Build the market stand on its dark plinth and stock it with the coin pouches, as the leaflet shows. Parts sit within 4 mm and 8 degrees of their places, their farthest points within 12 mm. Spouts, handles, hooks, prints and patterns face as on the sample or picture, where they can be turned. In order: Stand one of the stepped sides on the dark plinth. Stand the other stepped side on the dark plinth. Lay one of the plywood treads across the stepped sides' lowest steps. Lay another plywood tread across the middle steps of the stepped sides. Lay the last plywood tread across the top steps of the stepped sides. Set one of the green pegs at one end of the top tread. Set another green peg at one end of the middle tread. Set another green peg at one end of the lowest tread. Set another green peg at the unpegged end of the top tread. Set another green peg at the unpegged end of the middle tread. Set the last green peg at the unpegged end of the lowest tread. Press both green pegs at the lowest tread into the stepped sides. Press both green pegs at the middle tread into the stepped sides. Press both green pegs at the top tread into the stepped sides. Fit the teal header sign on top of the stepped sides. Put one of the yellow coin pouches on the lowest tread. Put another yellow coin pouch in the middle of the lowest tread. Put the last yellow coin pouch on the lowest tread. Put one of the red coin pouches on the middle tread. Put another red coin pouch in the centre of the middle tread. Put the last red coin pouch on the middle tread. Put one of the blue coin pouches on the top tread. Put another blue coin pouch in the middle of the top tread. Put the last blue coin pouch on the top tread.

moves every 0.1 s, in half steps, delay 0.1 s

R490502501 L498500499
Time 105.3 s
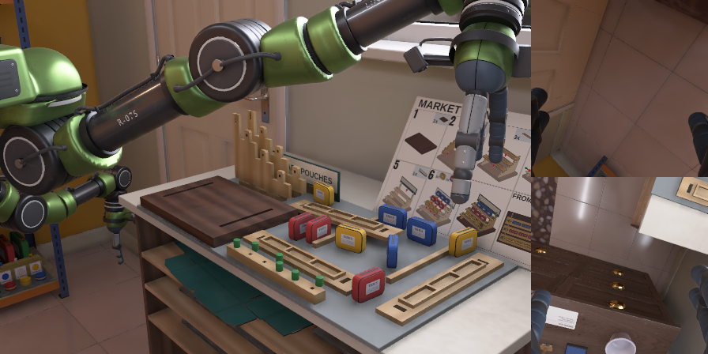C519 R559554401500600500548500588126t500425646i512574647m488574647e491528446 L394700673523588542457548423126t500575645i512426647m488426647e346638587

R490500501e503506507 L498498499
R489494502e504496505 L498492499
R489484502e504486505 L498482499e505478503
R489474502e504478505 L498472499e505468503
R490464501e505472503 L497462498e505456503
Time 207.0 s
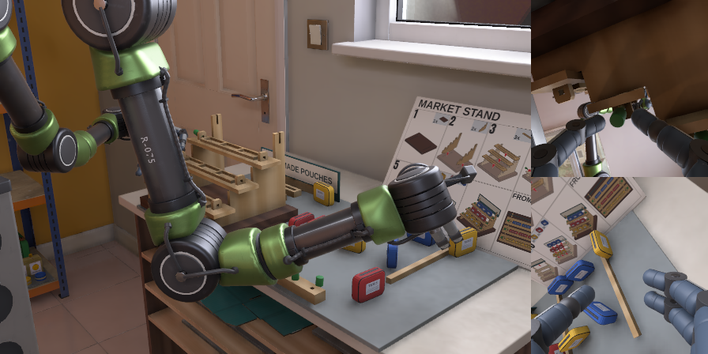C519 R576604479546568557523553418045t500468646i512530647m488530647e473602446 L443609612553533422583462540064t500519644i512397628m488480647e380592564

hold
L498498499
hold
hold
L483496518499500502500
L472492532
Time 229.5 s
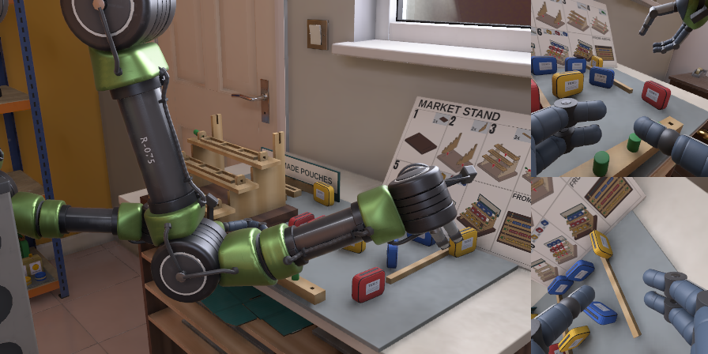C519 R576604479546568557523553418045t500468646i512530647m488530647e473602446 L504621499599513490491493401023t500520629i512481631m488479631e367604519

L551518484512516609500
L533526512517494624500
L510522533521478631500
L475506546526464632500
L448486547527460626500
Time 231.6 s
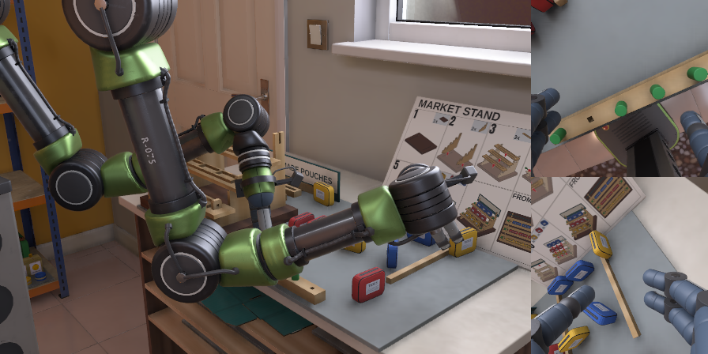C519 R576604479546568557523553418045t500468646i512530647m488530647e473602446 L501623505509599510512508401123t500572646i512432648m488432648e412594518

hold
Lt500494500i500488495m500507501
Lt500481505i500479489m500522506
Lt500467506i500479488m500523505
Lt500467504i500480486m500523503
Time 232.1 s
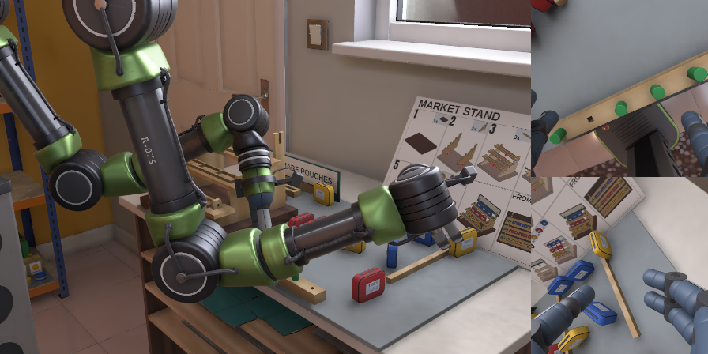C519 R576604479546568557523553418045t500468646i512530647m488530647e473602446 L501623505509599510512508401115t500559649i512410639m488443651e412594518

Lt500468500i500486489m500523501
Lt500476497m500523500
Lt500481495m500522498
Lt500487495m500518497
Lm500513497
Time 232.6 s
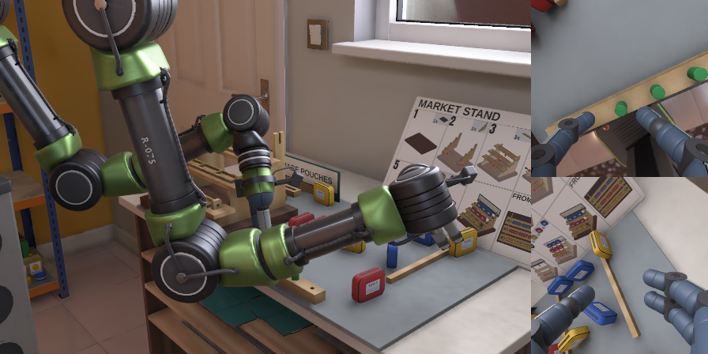C519 R576604479546568557523553418045t500468646i512530647m488530647e473602446 L501623505509599510512508401068t500521647i512397628m488475650e412594518

Lm500509497
Lt500499500
Lm500503498
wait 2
L498512499
L498526499
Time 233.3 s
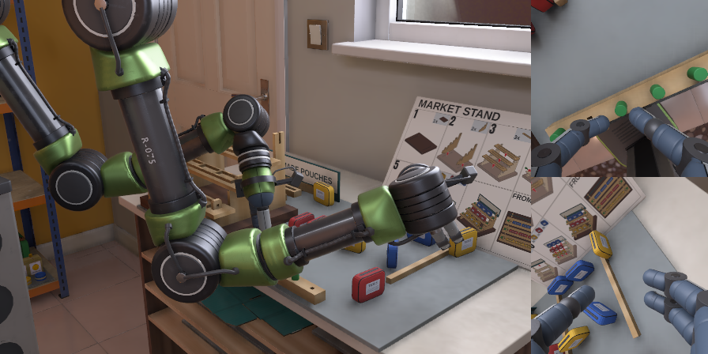C519 R576604479546568557523553418045t500468646i512530647m488530647e473602446 L501623505509599510512508401060t500518646i512397628m488484647e412594518

L497536498
L497538498
L498526499
L498514499
hold
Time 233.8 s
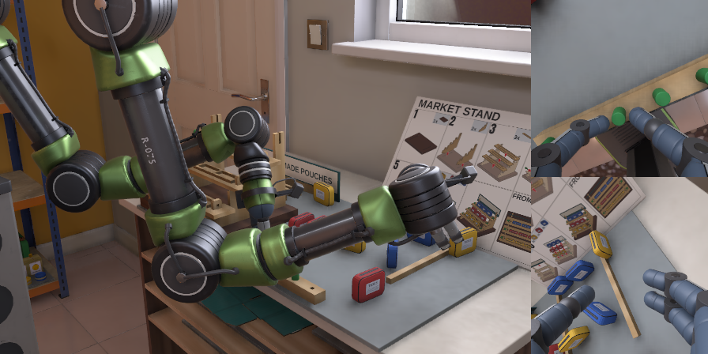C519 R576604479546568557523553418045t500468646i512530647m488530647e473602446 L501629505509599510512508401060t500518646i512397628m488484647e410595518

hold
hold
Lt500495500m500510499
Lm500512498
hold
Lt500496500m500510497
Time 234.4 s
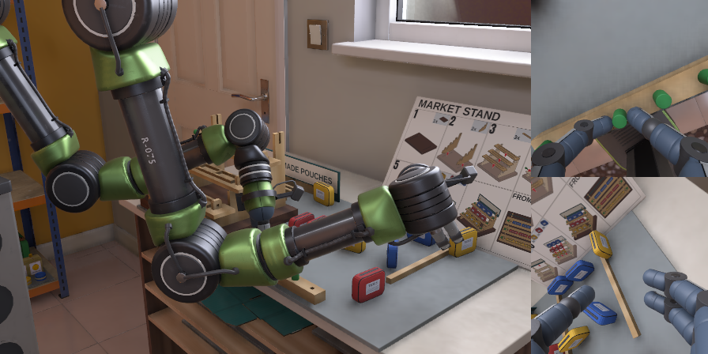C519 R576604479546568557523553418045t500468646i512530647m488530647e473602446 L501629504509599510512508401054t500515646i512397628m488490646e410595518

Lt500494499m500514494
Lt500492498m500518491
Lt500490496m500519490
Lt500488495m500519490
Lt500487494
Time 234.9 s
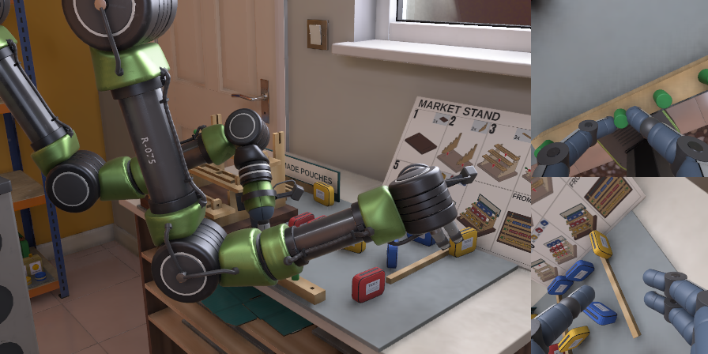C519 R576604479546568557523553418045t500468646i512530647m488530647e473602446 L501629505509599510512508401053t500514647i512397628m488492646e410595518

hold
hold
L498484499503500499500
L498468499
L496446502497496501500
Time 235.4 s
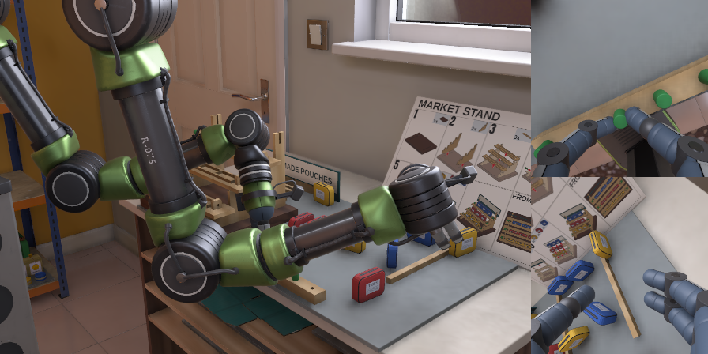C519 R576604479546568557523553418045t500468646i512530647m488530647e473602446 L501629505509599510512509401052t500514646i512397628m488491646e410595518

L488430514492492502500
L470408542479480503500
L447394573468470505500
L423390605457460507500
L409396624451456509500
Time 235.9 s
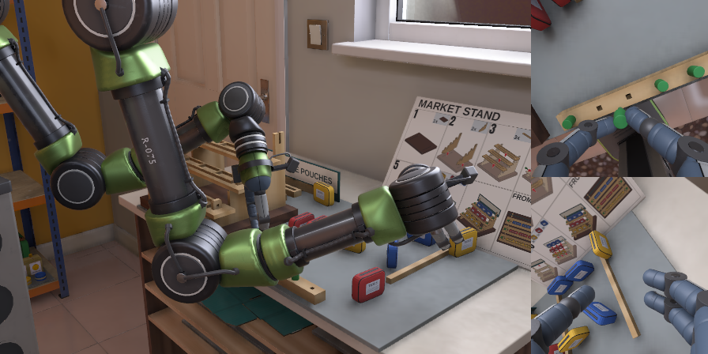C519 R576604479546568557523553418045t500468646i512530647m488530647e473602446 L498615509508600502520501402052t500514646i512397628m488491646e411595521

L399410639446452510500
L393424645445448511500
L388440652443446510500
L384452654442446512500
L380468656440444511500
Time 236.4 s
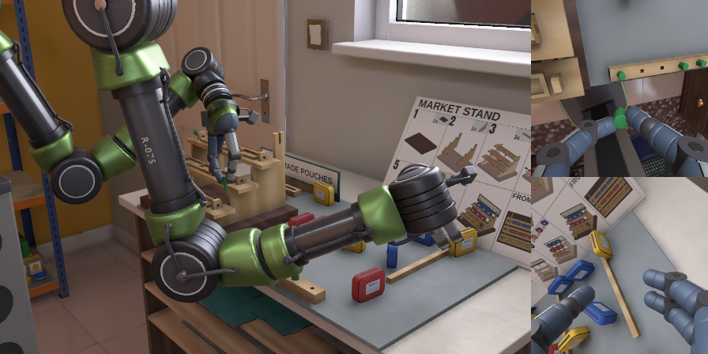C519 R576604479546568557523553418045t500468646i512530647m488530647e473602446 L478597538507594466554468422052t500514646i512397628m488491646e399598537

L379480658439444513500
L379496658437442511500
L379510658439442513500
L379526655440442511500
L378542652440442511500
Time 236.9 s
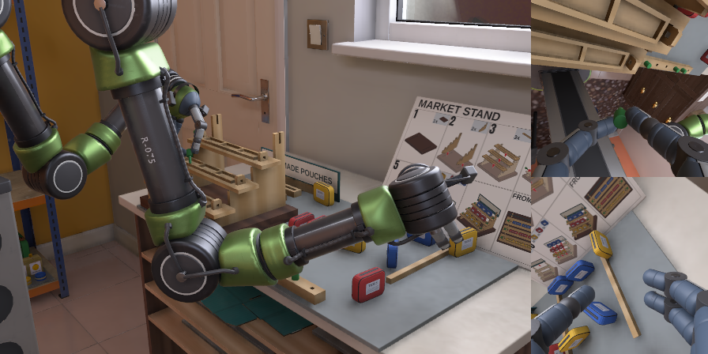C519 R576604479546568557523553418045t500468646i512530647m488530647e473602446 L458593565518576438577450461052t500514646i512397628m488491646e388599544

L380558649440442511500
L384574644440444511500
L390590634442444512500
L403602618446448510500
L430600581456456509500
